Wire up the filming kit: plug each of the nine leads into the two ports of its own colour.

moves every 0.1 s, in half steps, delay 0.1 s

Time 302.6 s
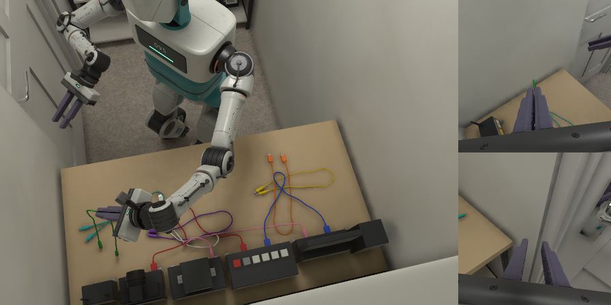C568 R369830409443551435425500566028e367823511 L428788325429568519527501596003e513791359

L556566583498514484500e589536502
L554566584496514484500e585526505
L553568582496514484500e570530511
L551572578496512482500
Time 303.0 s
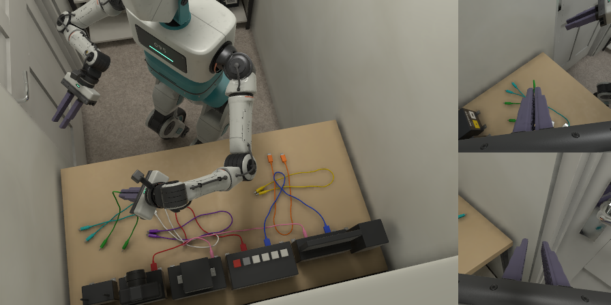C568 R369830409443551435425500566028e367823511 L440803343440577522536502593003e532799361

L550576572496512482500
L548580570493512481500
L547582568493510481500
L545582569493510481500
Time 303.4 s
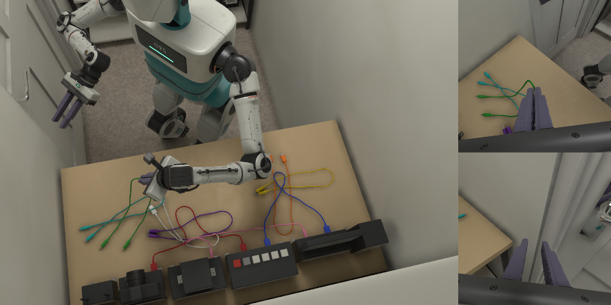C568 R369830409443550435425500566028e367823511 L450820359452585522543501590003e543806366

L545580567491510481500
L545578563492510483500
L542578561492508483500
L538578556492506483500
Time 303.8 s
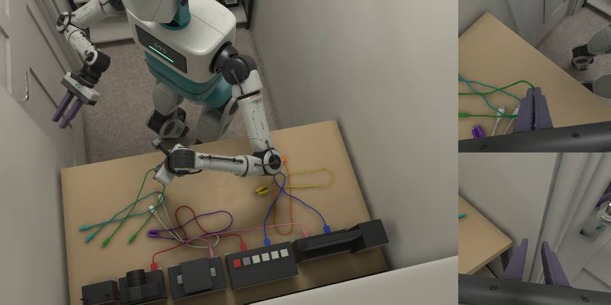C568 R369830409443550435425500566028e367823511 L460838373465592519550501587003e551810371

L533578548490506483500
L530574542492506485500
L527566537492506487500
L518544526495504491500
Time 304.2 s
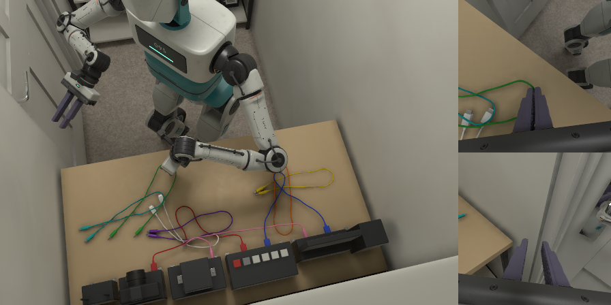C568 R369830409443551435425500566028e367823511 L467855384477596514553500585003e554813374

L508522513497502494500
L503510506
hold
hold
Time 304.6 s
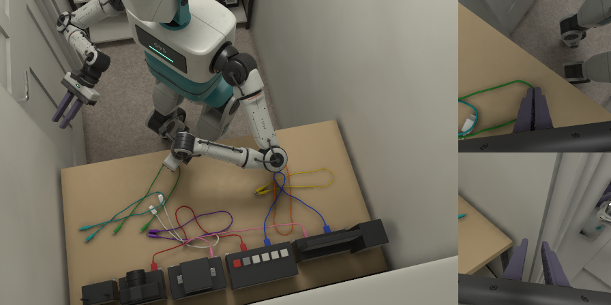C568 R369830409443550435425500566028e367823511 L469859386481597512555500584003e554815375

hold
L500500500500500500515
hold
hold
hold
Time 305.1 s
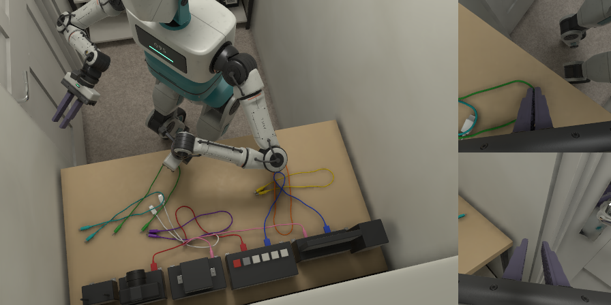C568 R369830409443550435425500566028e367823511 L469859387481597512555500584018e554815375

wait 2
L500498500
L502490498
L504478497
L507456495500498500500
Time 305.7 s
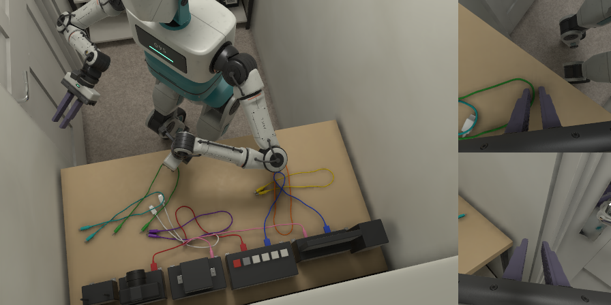C568 R369830409443550435425500566028e367823511 L469858386481597512555500584018e554814374

L509436489500496500500
L501438474500488500500e495464476
L488452457500474502500e495464478
L473474435502454502500
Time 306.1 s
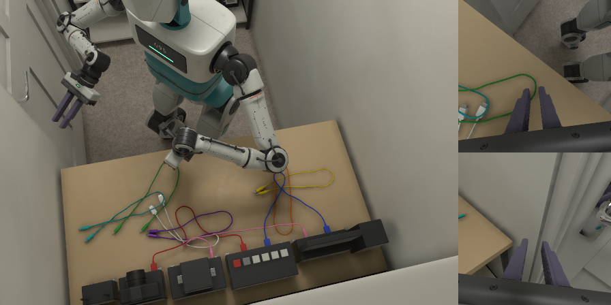C568 R369830409443550435425500566028e367823511 L470846382480597510548501587018e553807370

L460490413503438504500
L453496401501430504500
L452496397499426504500
L454496395499424504500
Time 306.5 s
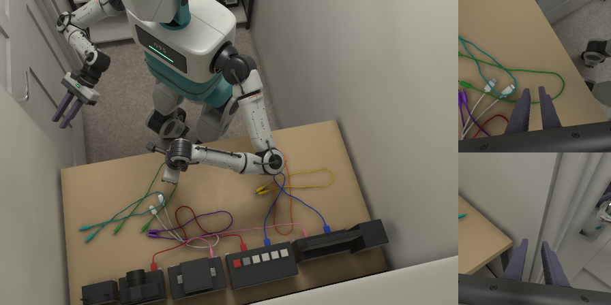C568 R369830409443551435425500566028e367823511 L461843363475597501503500600018e546808368

L453496393497424504500
L453496393497426504500
L456496397497428504500
L462498408495434505500
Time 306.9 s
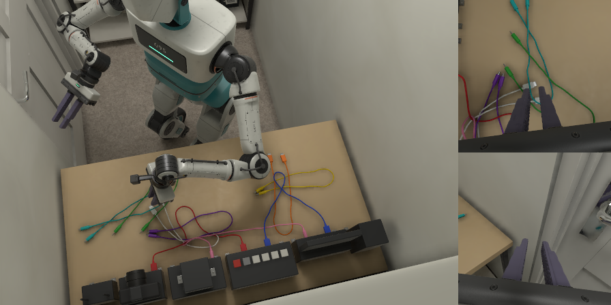C568 R369830409443551435425500566028e367823511 L452842340476596486449499586018e533808365

L470498423494444503500
L479498450496464503500
L489498475496482503500
L497500490
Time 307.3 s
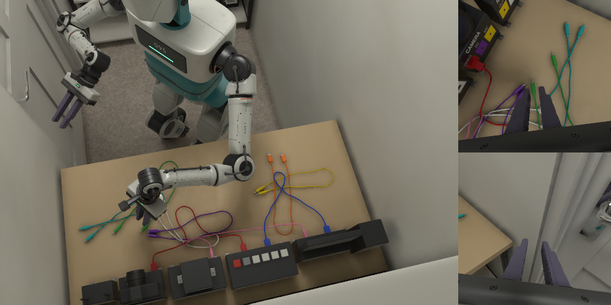C568 R369830409443551435425500566028e367823511 L446841326481595477423500563018e524807364

hold
hold
hold
L495506491
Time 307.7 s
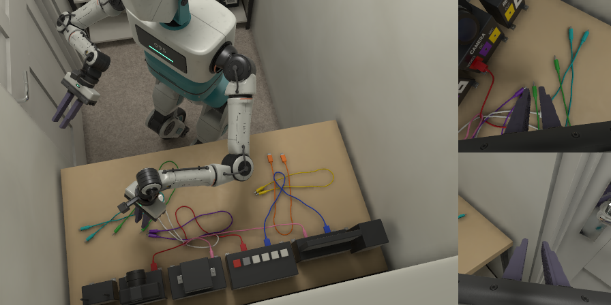C568 R369830409443550435425500566028e367823511 L446841325480595476422500562018e524807364

L487516480500502498500
L485538478
L488556483
L495564491
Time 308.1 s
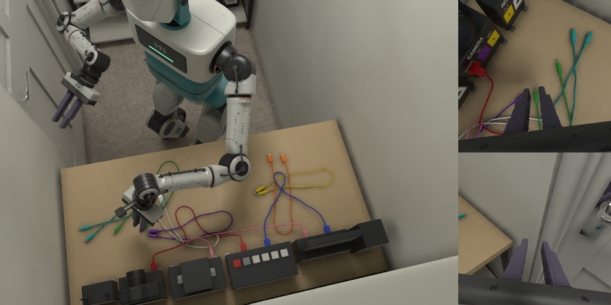C568 R369830409443551435425500566028e367823511 L443847322481595476422501563018e522809365

L497562496
L500544500
L502522502
L507508507
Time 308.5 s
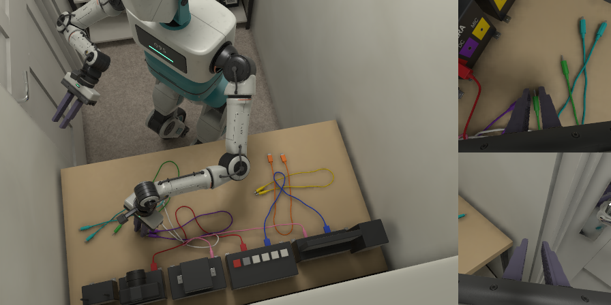C568 R369830409443551435425500566028e367823511 L443858321481595476422501563018e522813367

L510502511
L512500515
L515500518
L512500515
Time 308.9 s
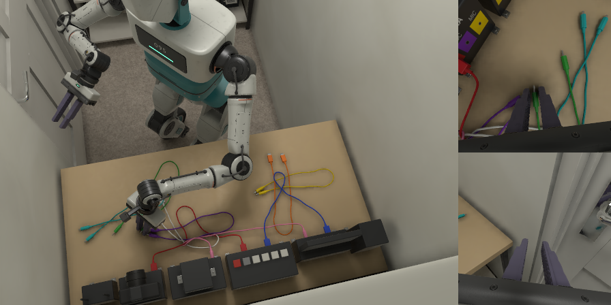C568 R369830409443550435425500566028e367823511 L445859323481595475422501563018e526814368

L507500507
hold
hold
hold
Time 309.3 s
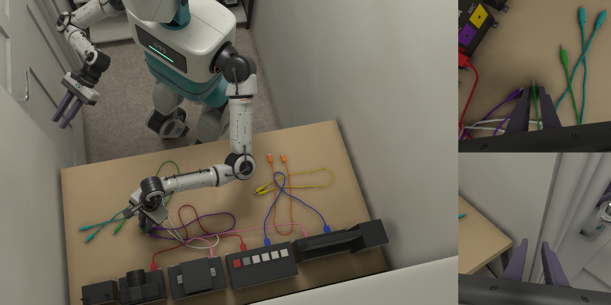C568 R369830409443550435425500566028e367823511 L446859325481595476422501563018e527814368

hold
L500500500500500500482
hold
hold
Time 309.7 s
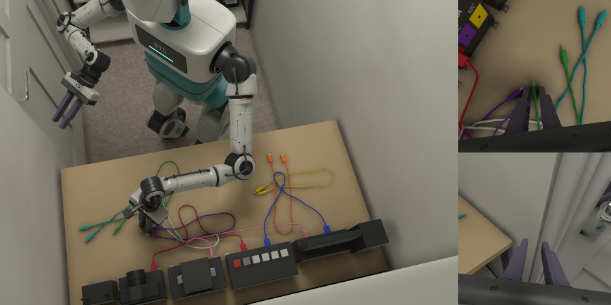C568 R369830409443550435425500566028e367823511 L446859325481595476422501563018e527814368

hold
hold
hold
hold
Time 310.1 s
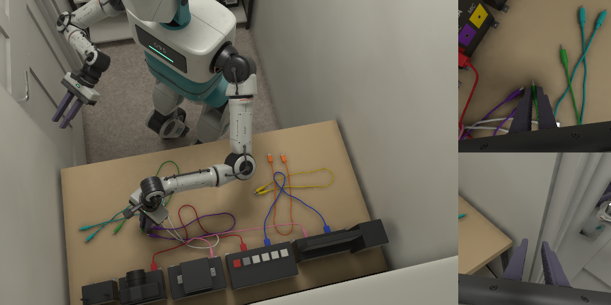C568 R369830409443550435425500566028e367823511 L446859325481595476422501563011e527814368

hold
L502488502
L503472506
L505446507
L509428509
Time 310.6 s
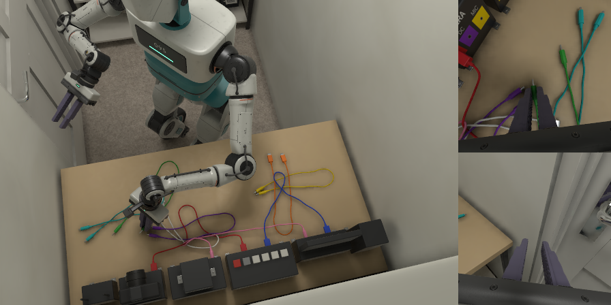C568 R369830409443550435425500566028e367823511 L447855326481595476422501563011e527812367

L509440509
L505464505
L500484502
hold
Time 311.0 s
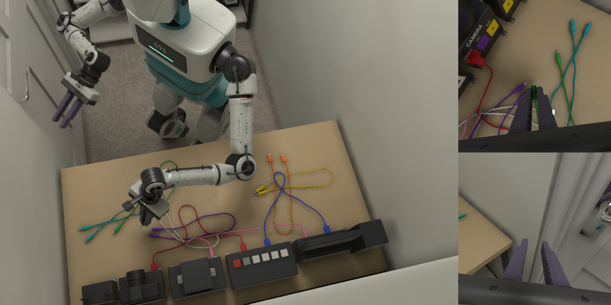C568 R369830409443550435425500566028e367823511 L448844327481595475422501563011e527809365

L500500500
hold
L500500500
Le493510505
Le480528515
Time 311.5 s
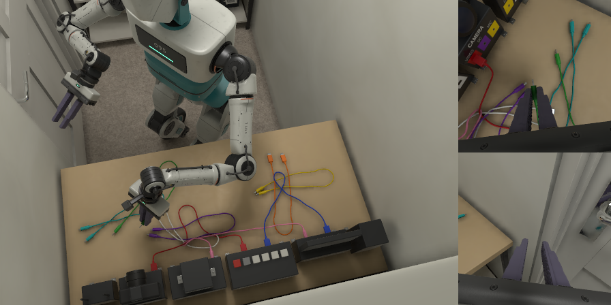C568 R369830409443550435425500566028e367823511 L448843327481595476422500563011e526810365

Le471538522
Le469538524
Le471532522
hold
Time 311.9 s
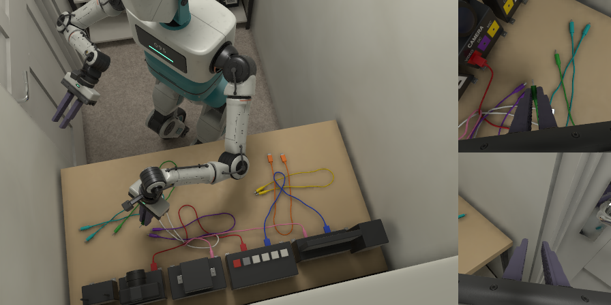C568 R369830409443551435425500566028e367823511 L448844327481595476422500563011e520818370

hold
hold
L506500501
L518500500500496500500e522496497
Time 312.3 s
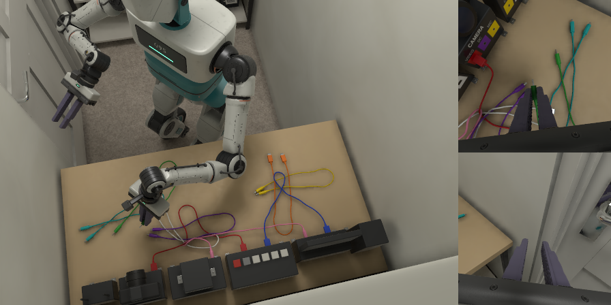C568 R369830409443550435425500566028e367823511 L449844327481595475422501563011e520818371

L548500498500488500500e557486490
L576500498498482502500e595474487
L603500498498478502500e615476497
L617502499498474502500e613484515
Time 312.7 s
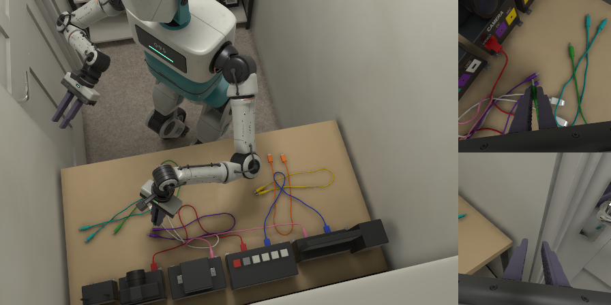C568 R369830409443551435425500566028e367823511 L464844327483594472415501553011e538814369

L623502498498472502500
L625500497498470500500
L625500497498470500500
L621502496498472500500
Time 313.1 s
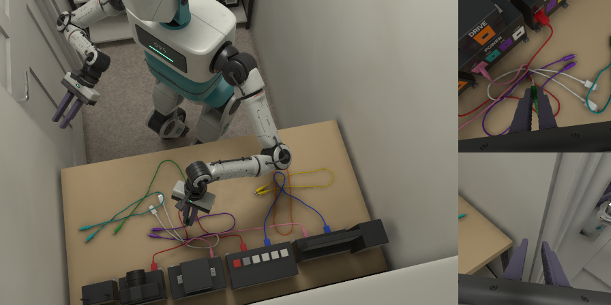C568 R369830409443550435425500566028e367823511 L492844327488594467405500533011e563810377

L598500497498478500500
L574500498498482500500
L563502500498484498500
L564502499498486498500
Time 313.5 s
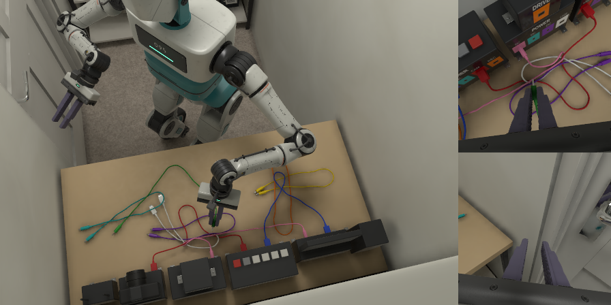C568 R369830409443550435425500566028e367823511 L510844326493593463402500518011e578802386

L578500498498482500500e536506546
L593502498498478500500e526536559
L607502498498476498500
L621502500497472496500
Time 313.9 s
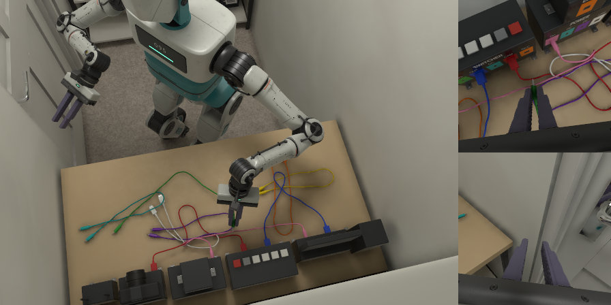C568 R369829409443550435425500566028e367823511 L529844326498592461400499504011e584807398

L625504499497470496500
L621506498496472499500
L602516492496476499500
L577532486497482496500
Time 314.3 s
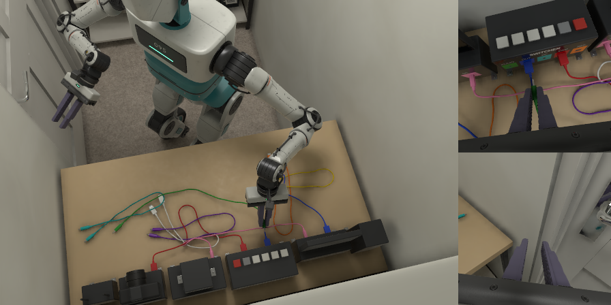C568 R369830409443550435425500566028e368823511 L554845326506591459401499484010e586815412

L547536478500490498500
L523528473
L509514479
hold
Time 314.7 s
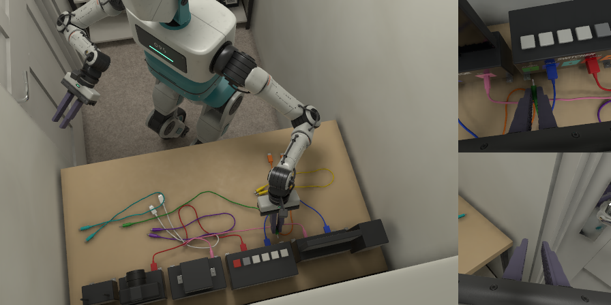C568 R369830409443551435425500566028e368823511 L561851321508591459402500479010e586816412

L500500498
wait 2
L500500498
L499500496500498498500
L501498490498498498500
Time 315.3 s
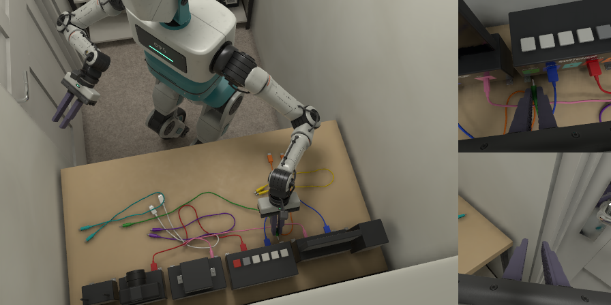C568 R369830409443550435425500566028e368823511 L561851320509591459402500479010e585816411

L504498485
L504498485
L504500485498500500500
L502500486
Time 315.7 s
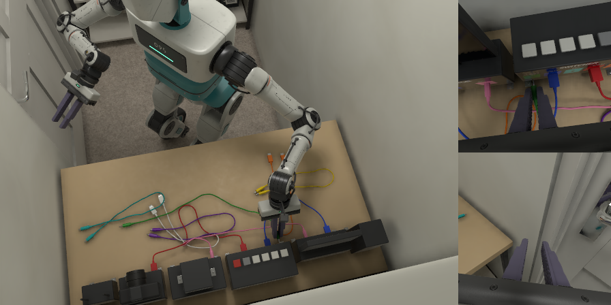C568 R369830409443550435425500566028e368823511 L562851317509590458402500478010e585815409

L502500488
L504498487
L502498484
L504498481
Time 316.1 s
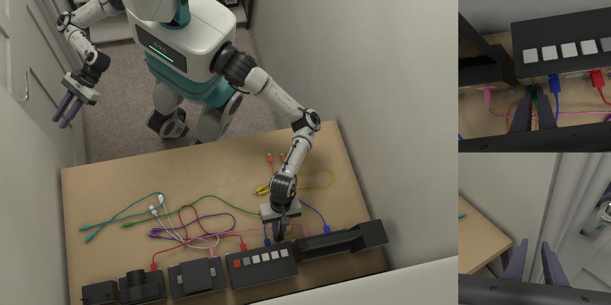C568 R369830409443550435425500566028e368823511 L562851314509590458402500478011e585814407

L504498481
L503498479e505488489
L503498479e505488489
L503498477496500499500e501494492
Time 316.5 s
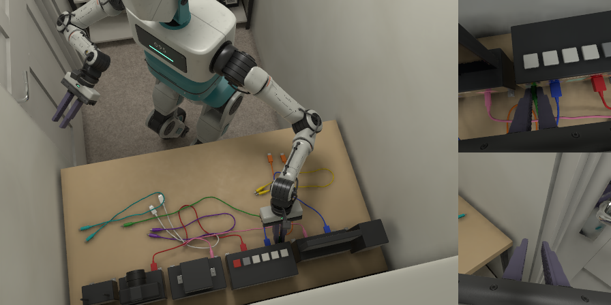C568 R369830410443550435425500566028e367823511 L563851313509591460402500478011e586812405

L505498477
L505498475
hold
hold
L502498484
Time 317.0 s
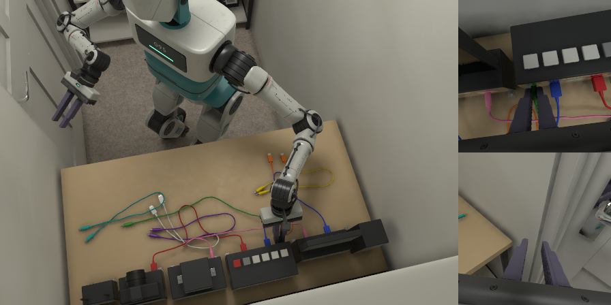C568 R369829410443550435425500566028e367823511 L563851313509592461402501479010e586811404

L501500492
L500500498
L498500502
hold
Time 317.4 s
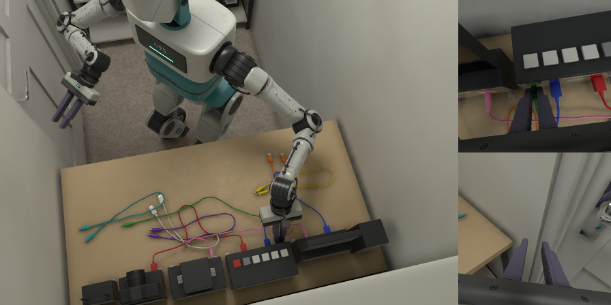C568 R369830409443551435425500566028e367823511 L563851313510590458402501478010e586813406

L498500502
hold
hold
L498500502500500500510
L498500502500500500509
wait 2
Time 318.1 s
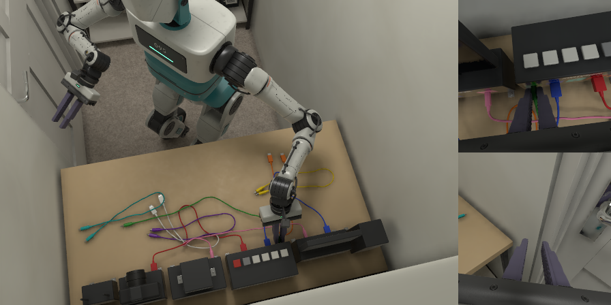C568 R369830409443550435425500566028e367823511 L563851313510590457402501478011e586813407

hold
hold
L500496502
L499486504
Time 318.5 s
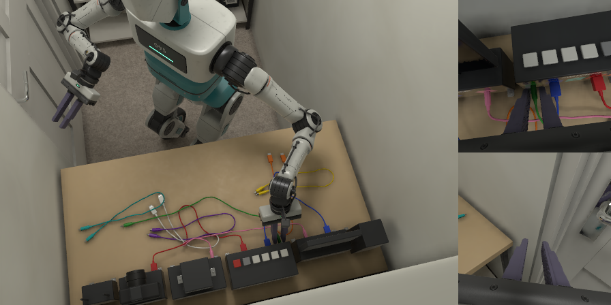C568 R369830409443550435425500566028e367823511 L563851313510590457402500478020e586813407

L497468508
L498448512
L498446512
L499462508
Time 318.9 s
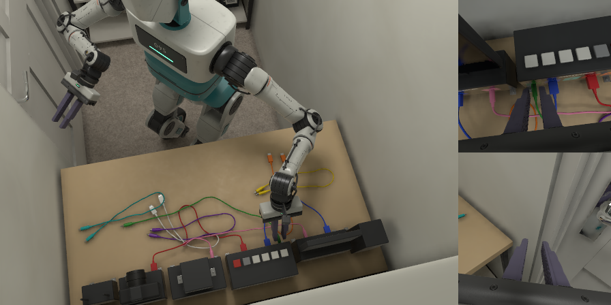C568 R369830409443550435425500566028e367823511 L562842315510590457402500478020e586811406

L501480504
L500492502
hold
hold
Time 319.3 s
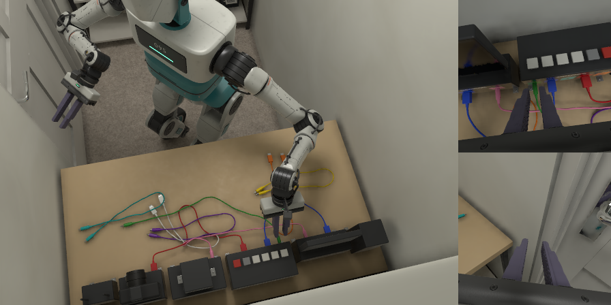C568 R369830409443550435425500566028e367823511 L562839316510590457402500478020e586811405

hold
Le494506497
Le481524494
Le468540490
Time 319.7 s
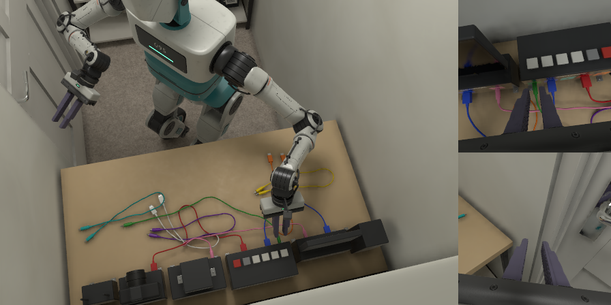C568 R369830409443550435425500566028e367823511 L562839316510590457402501478020e585813405

Le460544487
Le458542487
Le456538486
Le460532487
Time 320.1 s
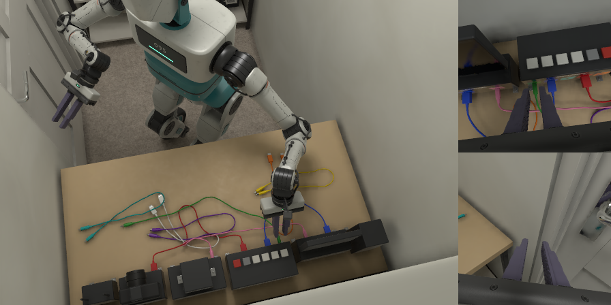C568 R369830409443550435425500566028e367823511 L562839316510590458402500478020e576822402

hold
hold
hold
L494500499500502500500
L482500500500506500500e510492501
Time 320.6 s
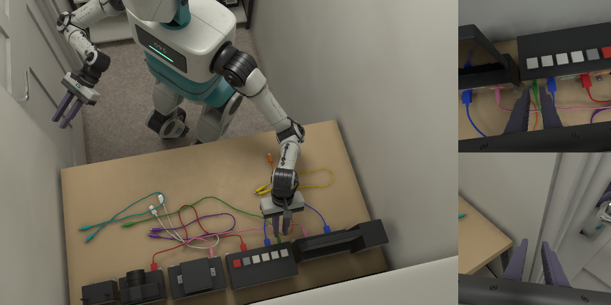C568 R369830409443550435425500566028e368823511 L562839316510590458402500478020e573824401

L454500502500516500500e523480503
L424502504498526500500e526472501
L400500505498534500500e513480492
L384502509498538500500e497490480
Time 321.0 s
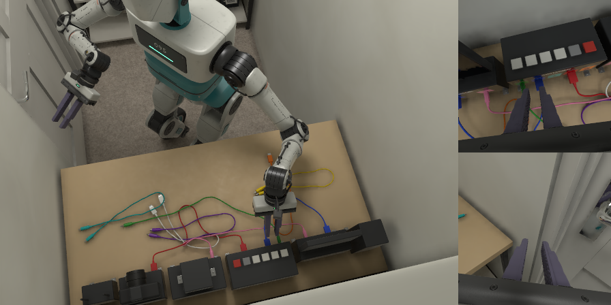C568 R369830409443550435425500566028e367823511 L549839317504590456400501493020e577820400

L376502508498540502500e488492473
L374502509498542502500
L374502509498544502500
L374502511496544503500
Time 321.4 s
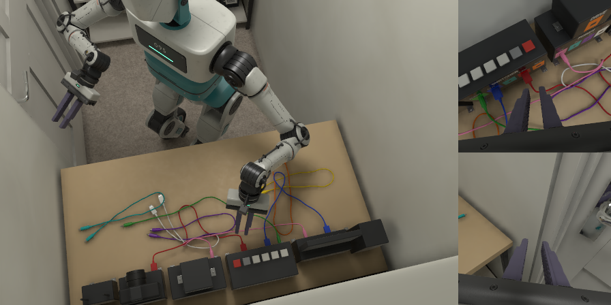C568 R369830409443550435425500566028e368823511 L523840319491589456403501523020e574817393

L372500511497542504500
L372500511499542504500
L374500509498542502500
L374502511499544504500
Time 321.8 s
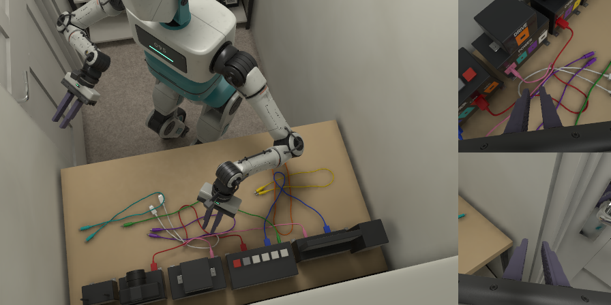C568 R369830409443551435425500566028e368823511 L495840321476588460415501552020e565816383

L373500513499544504500e425518466
L373500513499542504500
L373500513499542504500
L375502513499542504500
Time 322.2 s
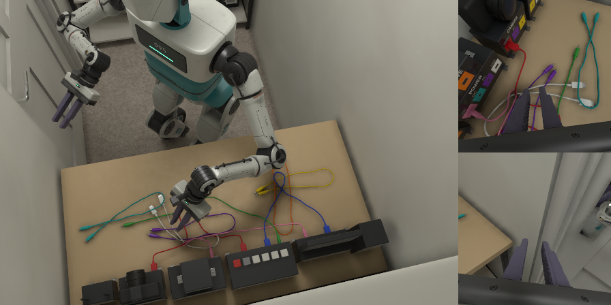C568 R369830409443550435425500566028e368823511 L468840323463588469436500576020e547819376

L377502512497542504500
L381500514497542504500
L395500512499536504500
L414500509500528502500
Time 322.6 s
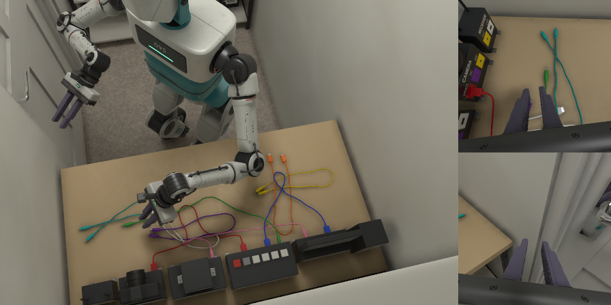C568 R369830409443551435425500566028e368823511 L441841326453586481463500593020e529818371

L444500505500518502500
L472500504498510502500
L490500501
hold
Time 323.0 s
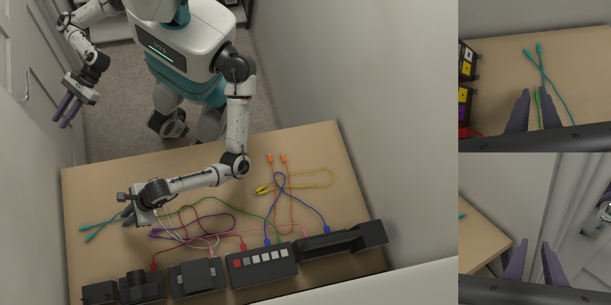C568 R369830409443550435425500566028e368823511 L431841328451586487474500597020e523817370

hold
hold
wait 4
L502506500
L502516500
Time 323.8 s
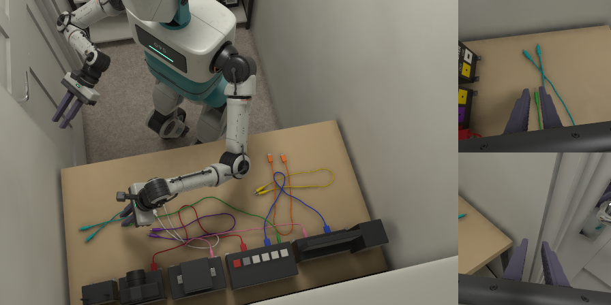C568 R369830409443550435425500566028e368823511 L431841327450586487474500597020e523817370

L500536500
L500556500
L500566500
L500560500
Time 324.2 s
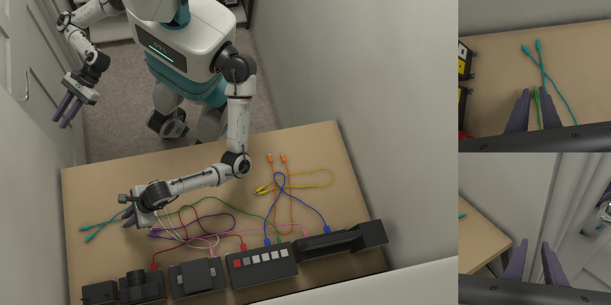C568 R369830409443551435425500566028e368823511 L431850327451586487474500597020e525821373

L500542500
L500524502
hold
L500502500
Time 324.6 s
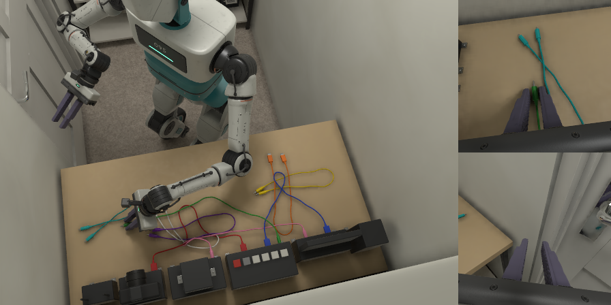C568 R369830409443550435425500566028e368823511 L431858327450586487474500597020e526823374

L500500500500502500481
hold
L500500500500500500500
hold
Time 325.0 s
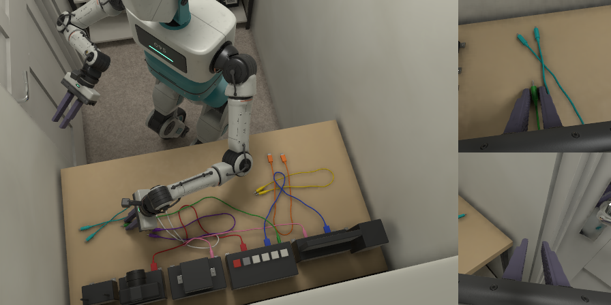C568 R369830409443550435425500566028e368823511 L431859327450586487475500597020e526823374

hold
hold
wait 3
L502490500
L506476501
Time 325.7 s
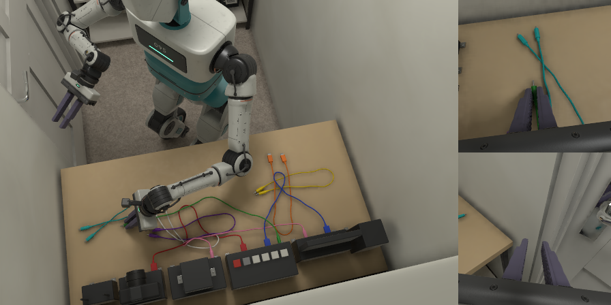C568 R369830409443551435425500566028e368823511 L431858327450586487475500597010e526823374

L512450502
L518432502500498500500
L537438503500494500500
L559458504500488500500
